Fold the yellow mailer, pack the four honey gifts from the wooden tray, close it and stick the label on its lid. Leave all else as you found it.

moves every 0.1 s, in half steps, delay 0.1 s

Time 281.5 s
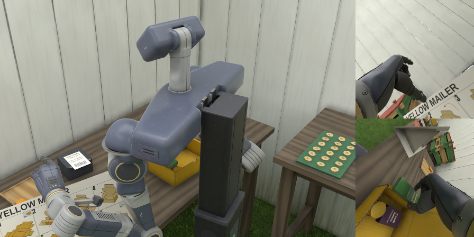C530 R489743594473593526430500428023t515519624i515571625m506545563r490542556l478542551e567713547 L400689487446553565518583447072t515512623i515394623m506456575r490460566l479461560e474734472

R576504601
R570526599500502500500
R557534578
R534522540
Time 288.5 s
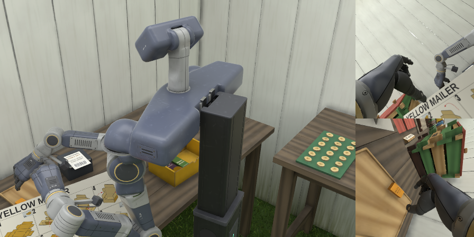C530 R353747549465587535439507421035t515512624i515581625m506544574r490540566l479539560e462712557 L400690487446554565518583447072t515512623i515394623m506456575r490460566l479461560e474734472

R480534495
R500516498
R506506498500498502500
hold
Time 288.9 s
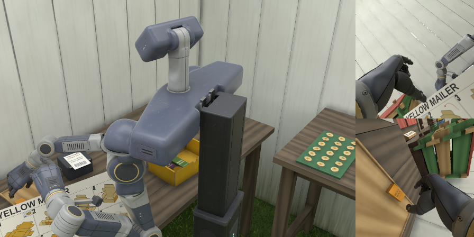C530 R348754548464587535439506421035t515512624i515581625m506544574r490540566l479539560e457706557 L400689487446554565518583447072t515512623i515394623m506456575r490460566l479461560e474734472

hold
hold
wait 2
R504496502
hold
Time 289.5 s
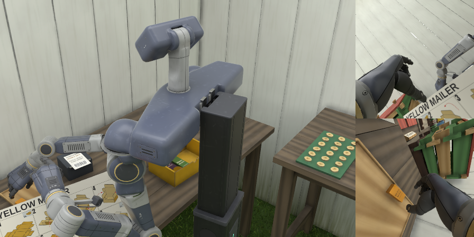C530 R348754548463586535440506421035t515512624i515581625m506544574r490540566l479539560e457706557 L400690487446554565518583447072t515512623i515394623m506456575r490460566l479461560e474734472

hold
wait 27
R508508501492494505500t500501500i500499500
R512520499485490511500t500506500i501494500m500500499r500500499l500500499
R510534503489492509500t500501500i500499500m499500500r499500500l500501500
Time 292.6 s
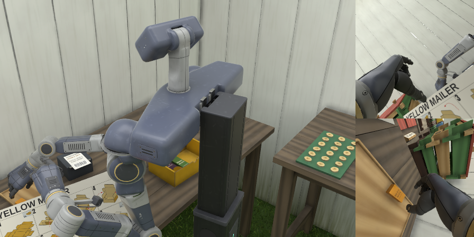C530 R348755547462587532441503419035t515512624i515581625m506544574r490540566l479539560e458708557 L400690487446554565518583447072t515512623i515394623m506456575r490460566l479461560e474734472

R506542502m500500501r500500501
R504546500m500500501r500500501
R502544500
R502534500l500499500
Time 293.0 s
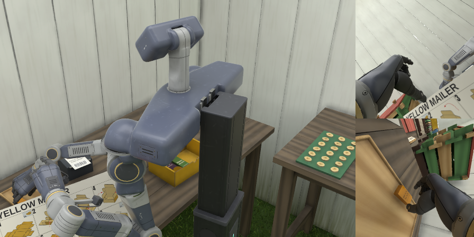C530 R349764547457586526444497417033t515513624i515580625m506543575r490540566l479540560e460710558 L400689487446554565518583447072t515512623i515394623m506456575r490460566l479461560e474734472

R504522500
R504508500
hold
hold
